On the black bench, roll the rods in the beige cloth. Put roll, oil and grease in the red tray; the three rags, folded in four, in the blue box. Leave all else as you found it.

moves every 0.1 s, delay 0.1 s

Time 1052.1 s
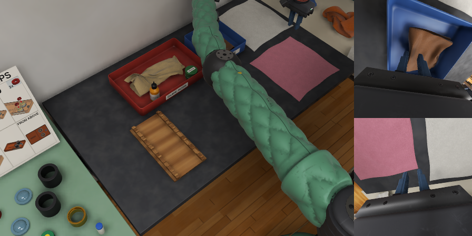C554 R616749555503600497437504578024e732671512 L528760549517596479560473425024e528689433

L500495496501500501500
L500491497502500502500
L498488498502500502500
L499485499503500502500
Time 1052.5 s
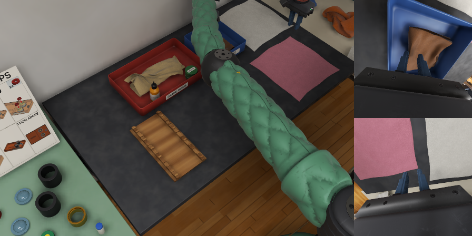C554 R616749555503600497437504578024e732671512 L528759549516597480560474425024e526687433

L499484499503500502500
L500483498503500502500e512493507
L502484498503500502500e511493506
L502483497503500502500
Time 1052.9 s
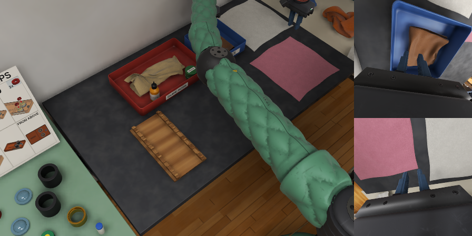C554 R616749555503600497437504578024e732671512 L527753550513598484561479424024e522683431

L504485496503500502500
L504486496503500502500
L504487496
L502490497501500501500
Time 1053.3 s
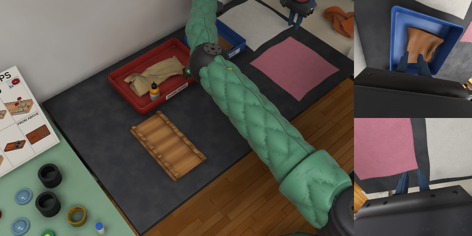C554 R616749555503600497437504578024e732671512 L529747549509599488562485423024e517678428

L502494497
hold
L500498498
hold
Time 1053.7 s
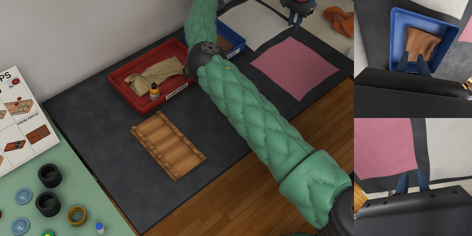C554 R616749555503600497437504578024e732671512 L529744549508599489562486423024e515676427

hold
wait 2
L500498497
hold
L500498497
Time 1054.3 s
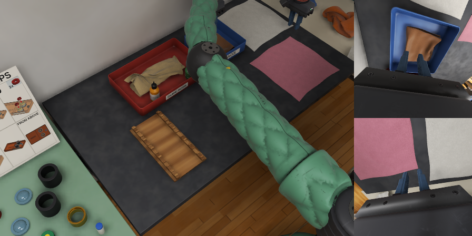C554 R616749555503600497437504578024e732671512 L529744549509599489562486423024e515676427

hold
hold
Re493508503 L503497496501500500500
R500499499 L508497494
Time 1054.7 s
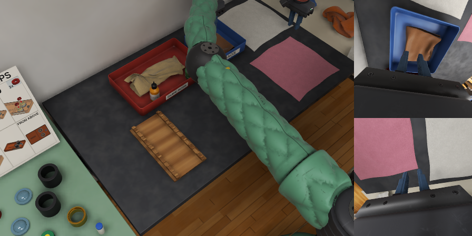C554 R616749555503600497437504578024e732671512 L529744549509599489562486423024e515676427

R500500499 L514496490501500501500
R500500499 L521493486
R501501499 L526493483501499501500
R501501499 L531493481502500501500
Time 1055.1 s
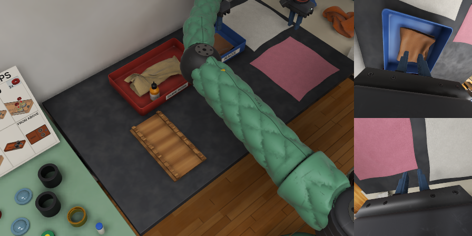C554 R616749555503600496437504578024e733673512 L537743544507599490562488423024e509675423

R501502499 L531494480502500501500e498499499
R501502500 L531496480501500501500e501497500
R501503500 L530498479501500501500
R500504500 L530500478502500501500
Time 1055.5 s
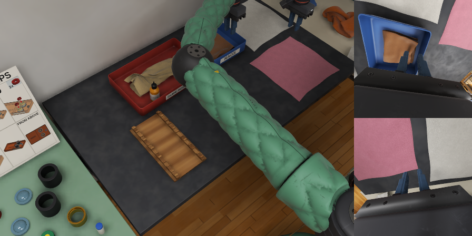C554 R617751555503600497437504578024e733674512 L549741537505600493562491422024e505672420

R500505500 L529503477
R501505499e491501504 L527505477501500500500e501504501
R501505500 L528508477501500501500e502503501
R501505500 L526509478501500501500e504507504
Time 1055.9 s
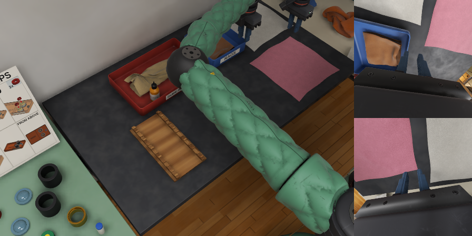C554 R617754556503600496437505578024e732675513 L562743528504600495563494422024e502671417

R501508500 L521515482e505513505
R500507500 L514517487e506514506
R500506499 L508520491
R501506499 L505521493501500500500
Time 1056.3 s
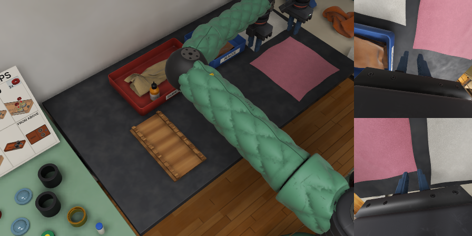C554 R617757556502600496437504578024e732675513 L571750521503600496563496422024e501672417

R501505500 L503518495
R500504499 L502515496
R500501499 L502510497
R500500499 L501506497
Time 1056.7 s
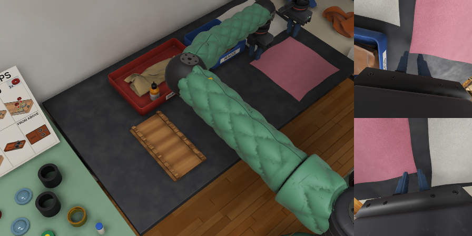C554 R618761557503600496437504578024e732676513 L572759519502600497563496422024e501677417

hold
hold
hold
hold
hold
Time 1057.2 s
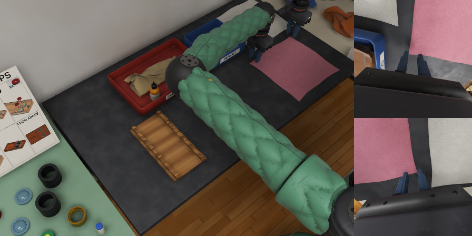C554 R618761557503600497437504578024e731676513 L573760519503600497563496422024e501678417

L500498499
hold
L500499499
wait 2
R500499498 L500499499
R500501498 L500501499
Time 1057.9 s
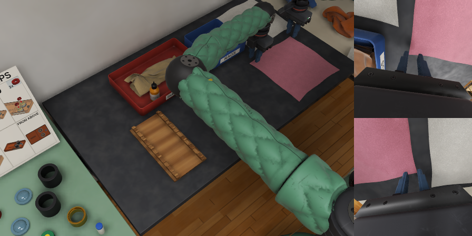C554 R618761557503600497437504578024e731676513 L573761519503600497563496422024e501679417

R500504498 L500504499
R499506499 L500506499
R499506499 L500507499e507507505
R500506498 L500506499
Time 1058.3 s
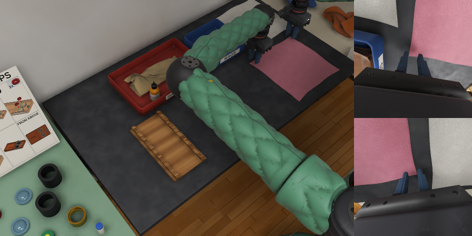C554 R617764557503600497437504578024e731677513 L573763519503600497563496422024e501680417

R500505498 L500504499
R500504498 L500504498
R500502499 L499503498
R500501499 L499502498
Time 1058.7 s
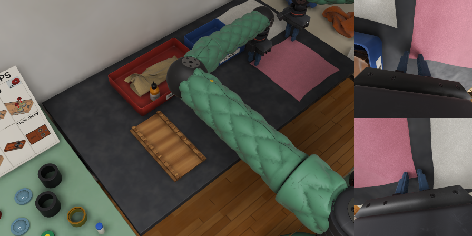C554 R617767557503600496437504578024e730678513 L573766519503600497563496422024e502681418

R500500499 L500501498
hold
hold
L500499499
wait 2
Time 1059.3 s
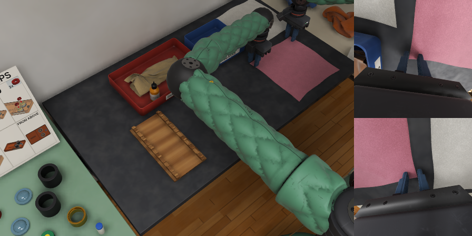C554 R617767557503600496437504578024e730678513 L573767519503600497563496422024e502682418

R500500498500500500494 L501499498500500500494
R501500498
R501500497 L501499498
R501500497500500500494 L501499497500500500494
R501501497
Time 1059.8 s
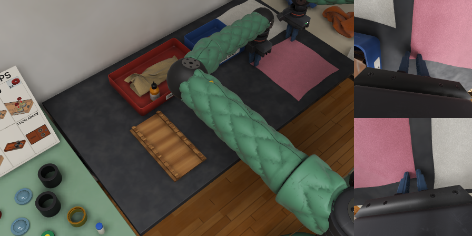C554 R618767556503600496437504578015e730678513 L573767518503600497563496422014e502682418

R502501497500500500495 L501499497500500500496
R502501497
R502501497500500500496 L501500497500500500497
R502501497
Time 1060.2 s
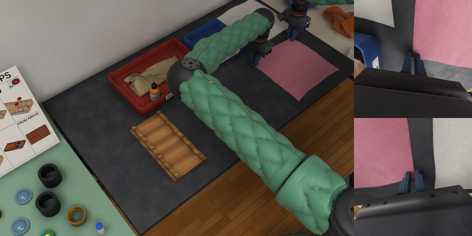C554 R618767556502600496437504578009e731678513 L573767518503600497563496422007e502682418

R502501497500500499497 L501500498500500500497
hold
hold
hold
R500501498501500500497
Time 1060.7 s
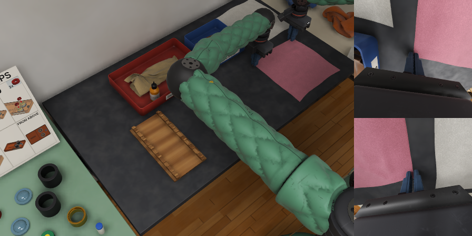C554 R618767556503600496437505578007e731678513 L574767518503600497563496422002e502682418

hold
R501501498500500500500
hold
hold
